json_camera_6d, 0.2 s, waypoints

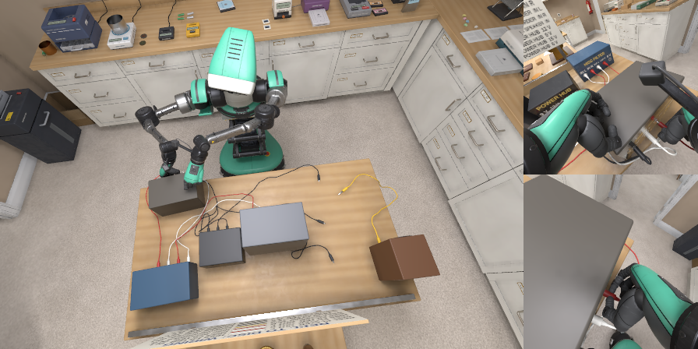R -439 31 1206, 38 56 74, -92 33 22, 1, tips 18 35 106, 19 56 108, 6 46 62, -11 43 56, -22 42 51. L -334 31 1085, -29 35 89, 17 -90 41, 9, tips 19 -29 104, 18 -63 105, 6 -43 70, -10 -40 63, -21 -39 56. Base. Camera 1110, -5 -42 -90
{"right": {"position": [-0.439, 0.031, 1.206], "rotation": [0.119, 0.761, -0.637, -0.919, 0.327, 0.219], "gripper": 0.001, "thumb": [0.018, 0.035, 0.106], "index": [0.019, 0.056, 0.108], "middle": [0.006, 0.046, 0.062], "ring": [-0.011, 0.043, 0.056], "little": [-0.022, 0.042, 0.051]}, "left": {"position": [-0.334, 0.031, 1.085], "rotation": [-0.942, -0.267, -0.205, 0.167, -0.899, 0.406], "gripper": 0.009, "thumb": [0.019, -0.029, 0.104], "index": [0.018, -0.063, 0.105], "middle": [0.006, -0.043, 0.070], "ring": [-0.010, -0.040, 0.063], "little": [-0.021, -0.039, 0.056]}, "base": [0.000, 0.000, 0.000]}

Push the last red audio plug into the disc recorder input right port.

{"right": {"position": [-0.438, 0.032, 1.206], "rotation": [0.120, 0.762, -0.636, -0.919, 0.327, 0.219], "gripper": 0.000, "thumb": [0.020, 0.056, 0.093], "index": [0.024, 0.035, 0.091], "middle": [0.006, 0.046, 0.062], "ring": [-0.011, 0.044, 0.056], "little": [-0.022, 0.042, 0.051]}, "left": {"position": [-0.335, 0.037, 1.092], "rotation": [-0.943, -0.264, -0.203, 0.166, -0.901, 0.401], "gripper": 0.006, "thumb": [0.018, -0.031, 0.105], "index": [0.018, -0.063, 0.106], "middle": [0.006, -0.043, 0.067], "ring": [-0.010, -0.040, 0.060], "little": [-0.020, -0.040, 0.055]}, "base": [0.000, 0.000, 0.000]}
